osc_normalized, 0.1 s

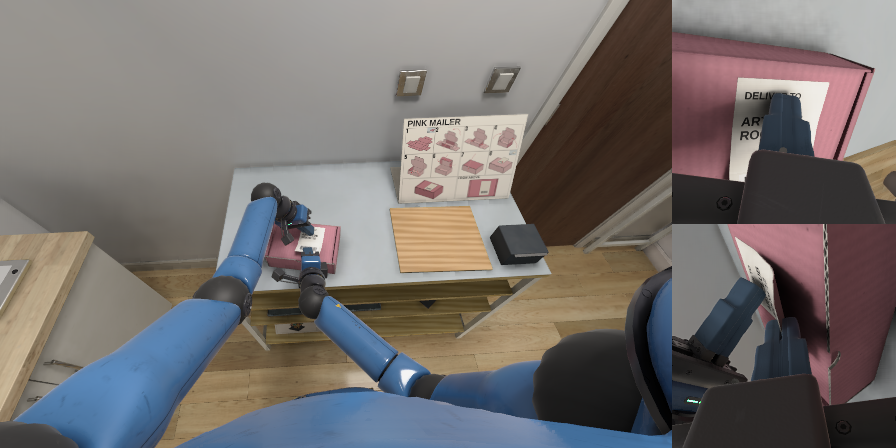R 548 12 95, 88 3 -48, -48 13 -87, 0. L 631 -1 87, 6 -45 -89, -24 -87 43, 0. Base. Head -8 56. Camera 100 -10 887, 56 -8 -82, -14 -99 0

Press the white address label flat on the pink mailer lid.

[0.000, 0.000, 0.000, 0.000, 0.000, 0.000, 1.00, 0.000, 0.000, 0.000, 0.000, 0.000, 0.000, 1.00, 0.000, 0.000, 0.000, 0.000, 0.000]
